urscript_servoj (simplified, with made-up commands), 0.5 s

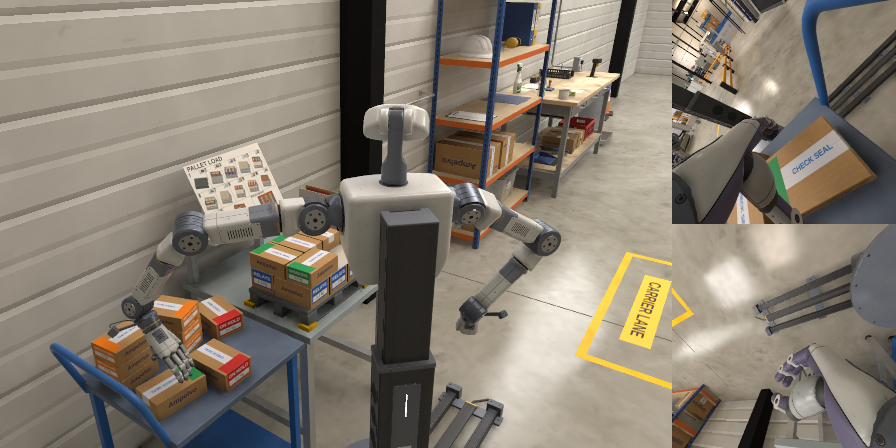R joints 23 62 -112 110 144 72 136, 269 -370 51, 94 -29 -17, -16 5 -99, 15, tips 15 32 124, 24 62 125, 7 62 125, -10 40 66, -21 39 60. L joints -7 88 -68 56 -39 71 -23, 66 681 109, 9 -8 -99, 77 64 2, 96, tips 15 28 114, 21 -121 114, 4 -122 116, -12 -122 112, -29 -119 91. Torso joints 787. Base. Camera -1344 385 1202, 90 -14 -41, -16 -99 -1
right: servoj([0.4050, 1.0892, -1.9561, 1.9268, 2.5092, 1.2570, 2.3804])
right: rq_move(215)
right: set_thumb([0.015, 0.032, 0.124])
right: set_index([0.024, 0.062, 0.125])
right: set_middle([0.007, 0.062, 0.125])
right: set_ring([-0.010, 0.040, 0.066])
right: set_little([-0.021, 0.039, 0.060])
left: servoj([-0.1228, 1.5399, -1.1866, 0.9769, -0.6743, 1.2331, -0.4051])
left: rq_move(0)
left: set_thumb([0.015, 0.028, 0.114])
left: set_index([0.021, -0.121, 0.114])
left: set_middle([0.004, -0.122, 0.116])
left: set_ring([-0.012, -0.122, 0.112])
left: set_little([-0.029, -0.119, 0.091])
set_torso([0.787])
set_base([0.000, 0.000, 0.0000])

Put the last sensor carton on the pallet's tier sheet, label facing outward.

right: servoj([0.4051, 1.0890, -1.9559, 1.9275, 2.5100, 1.2579, 2.3794])
right: set_thumb([0.015, 0.031, 0.125])
left: servoj([-0.1060, 1.4821, -1.1755, 0.9149, -0.7093, 1.2467, -0.4029])
left: rq_move(1)
left: set_index([0.021, -0.121, 0.113])
left: set_middle([0.004, -0.122, 0.115])
set_base([0.000, 0.000, 0.0002])
